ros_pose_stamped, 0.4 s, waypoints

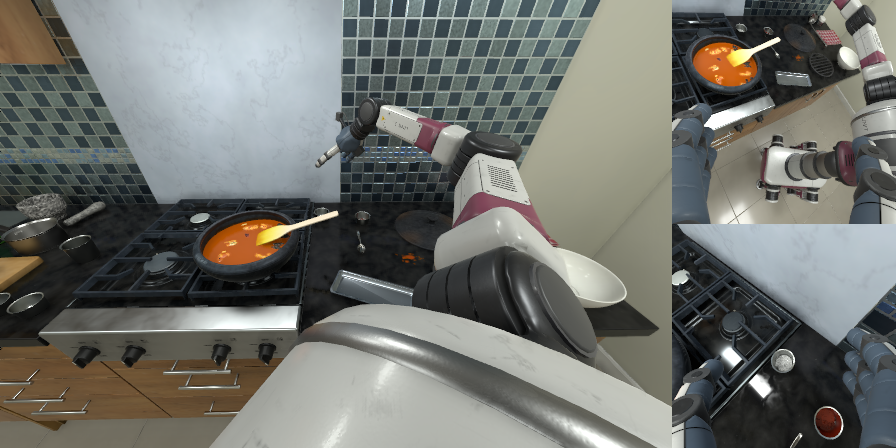R 564 -715 1191, 69 -9 -72, -14 -99 0, 117, tips 0 -69 146, 23 66 147, 0 66 147, -23 66 147. L 485 53 1436, -20 -73 -65, -95 -2 32, 126, tips 0 76 145, 23 -74 147, 0 -74 147, -23 -74 147. Camera 93 -72 1459, 48 -67 -57, -81 -58 0
right_pose: {position: {x: 0.5639, y: -0.7149, z: 1.1912}, orientation: {x: 0.925, y: -0.064, z: 0.373, w: 0.025}}
right_gripper: {position: 0.1171}
right_thumb: {thumb_x: 0.0000, thumb_y: -0.0687, thumb_z: 0.1457}
right_index: {index_x: 0.0230, index_y: 0.0661, index_z: 0.1472}
right_middle: {middle_x: 0.0000, middle_y: 0.0661, middle_z: 0.1472}
right_ring: {ring_x: -0.0230, ring_y: 0.0661, ring_z: 0.1472}
left_pose: {position: {x: 0.4849, y: 0.0526, z: 1.4364}, orientation: {x: 0.694, y: -0.587, z: 0.174, w: 0.379}}
left_gripper: {position: 0.1261}
left_thumb: {thumb_x: 0.0000, thumb_y: 0.0757, thumb_z: 0.1449}
left_index: {index_x: 0.0230, index_y: -0.0741, index_z: 0.1465}
left_middle: {middle_x: 0.0000, middle_y: -0.0741, middle_z: 0.1465}
left_ring: {ring_x: -0.0230, ring_y: -0.0741, ring_z: 0.1465}

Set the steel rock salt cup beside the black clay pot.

right_pose: {position: {x: 0.5761, y: -0.7119, z: 1.1364}, orientation: {x: 0.929, y: -0.055, z: 0.365, w: 0.022}}
right_gripper: {position: 0.0895}
right_thumb: {thumb_x: 0.0000, thumb_y: -0.0570, thumb_z: 0.1455}
right_index: {index_x: 0.0230, index_y: 0.0489, index_z: 0.1470}
right_middle: {middle_x: 0.0000, middle_y: 0.0489, middle_z: 0.1470}
right_ring: {ring_x: -0.0230, ring_y: 0.0489, ring_z: 0.1470}
left_pose: {position: {x: 0.4851, y: 0.0525, z: 1.4363}, orientation: {x: 0.694, y: -0.587, z: 0.174, w: 0.379}}
